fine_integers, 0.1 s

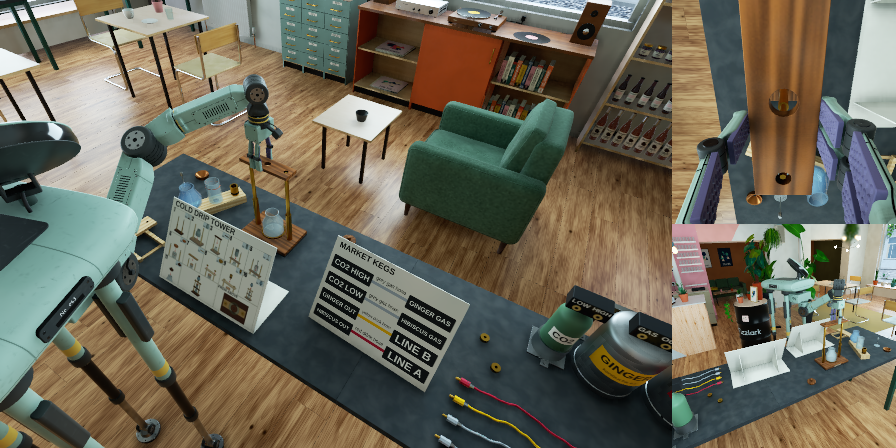R 713 -266 349, 0 0 -100, -94 35 0, 57. Base. Camera -277 -674 1073, 71 10 -69, 19 -98 5
71284,-26574,34920,-17955,25744,50,5724,0,0,0

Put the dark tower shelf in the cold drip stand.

71324,-26621,33857,-17932,25784,52,4781,-3,-2,0
